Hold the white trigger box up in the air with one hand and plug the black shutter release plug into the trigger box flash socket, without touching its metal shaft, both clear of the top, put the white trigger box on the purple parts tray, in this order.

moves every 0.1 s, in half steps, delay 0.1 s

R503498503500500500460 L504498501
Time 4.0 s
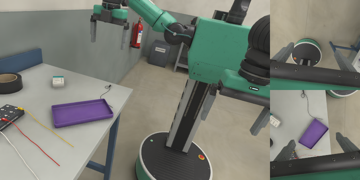C529 R478548408500600500596500472110e471493501 L565563328500600500404500529110e655531341

R504504506500500500460
R507512511500500500460
R513530524500500500460
R519550536500500500460
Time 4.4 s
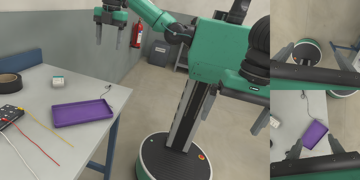C529 R479551409500600501596500472057e471494502 L565563328500600500404500529110e655531341

R523568548499498502467 L501498503
R528580554e508520545
R530584559500498500500
R532584560
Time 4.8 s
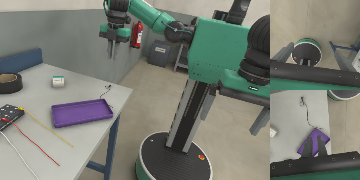C529 R484567420500600500596500473013e471501511 L565563328501600500404500529110e655531341

R530582559
R528580559500498500500
R526572553
R522558546
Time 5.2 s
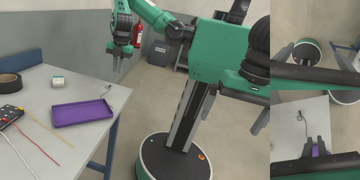C529 R490586433500600500597500474013e477497518 L565563328500600500404500529110e655531341

R518540534
R512522521 L504498501
R507510511
hold
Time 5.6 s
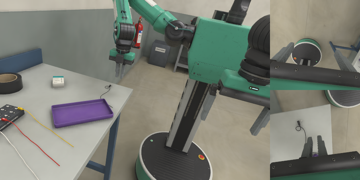C529 R493594439500600500597500474013e479494520 L565563328500600500404500529110e655531341

R503498503
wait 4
R504498501
hold
hold
R501498503
R498502506
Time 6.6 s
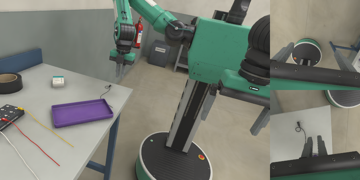C529 R493594439500600500597500474013e479494520 L565563328500600500404500529110e655531341

R490506509
R480516516500496500500
R471526524498494499500
R463534527497494501500
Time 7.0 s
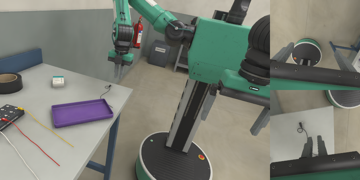C529 R491595441500600500597500475013e480493521 L565563328500600500404500529110e655531341

R463538527499494502500
R471538522500494500500
R482534515500494500500
R490526509
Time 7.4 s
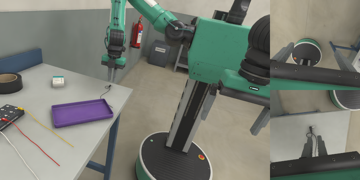C529 R483605447500600499598499480013e481493521 L565563328500600500404500529110e655531341

R499514504
R502504501
hold
R504498501
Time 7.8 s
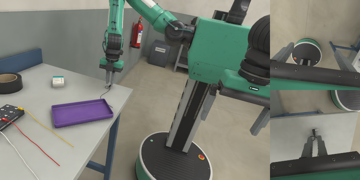C529 R481609448500600499598500482013e479494520 L565563328500600500404500529110e655531341

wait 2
R502500501
R502504501
R501508503
R499510502
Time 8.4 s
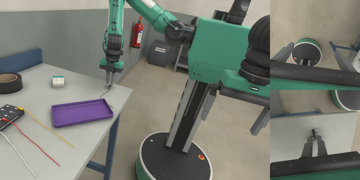C529 R481609448500600499598500482013e479494519 L565563328500600500404500529110e655531341

R500512500502498501500
R502514501
R501512503
R501510503
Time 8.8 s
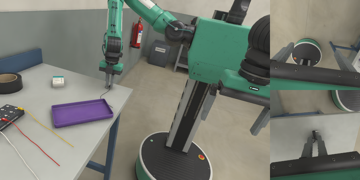C529 R481612448500600500598500483013e477496518 L565563328500600500404500529110e655531341

R504508501
R504506501
hold
R504504501
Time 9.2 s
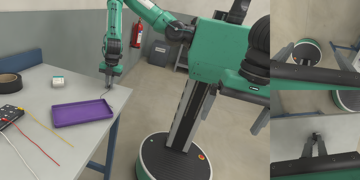C529 R481614448500600500598500482013e476497517 L565563328500600500404500529110e655531341

hold
hold
R504504501500500500493
R504504501500500500493
R504504501500500500494
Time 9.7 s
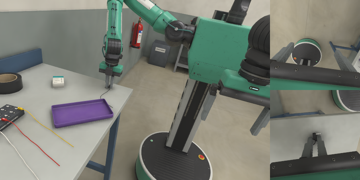C529 R481614448499600500598501482006e476497517 L565563328500600500404500529110e655531341

hold
hold
R504504501499500497500
hold
